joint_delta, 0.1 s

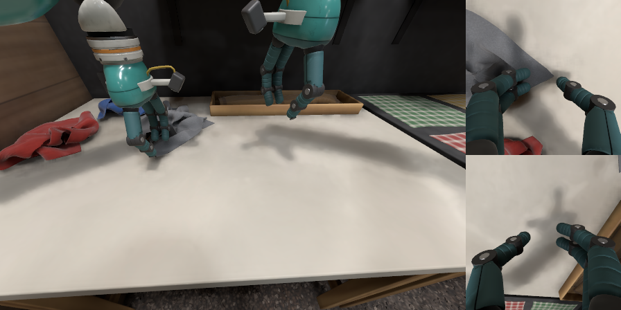R joints 74 44 -54 104 73 -100 50, 461 -109 116, 10 0 -100, 94 34 9, 36, tips 0 -27 146, 12 26 147, -12 26 147. L joints 64 43 -52 98 67 -97 59, 466 143 36, 2 0 -100, -100 1 -2, 37, tips 0 27 145, 12 -26 146, -12 -26 146. Torso joints 479. Base. Head -3 40. Camera 193 -4 223, 77 -4 -64, -5 -100 0

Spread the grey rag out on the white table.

R500500500500500500500501t500500500i500500500m500500500 L490498496499488510507501t500500500i500500500m500500500 B500500500 E501499
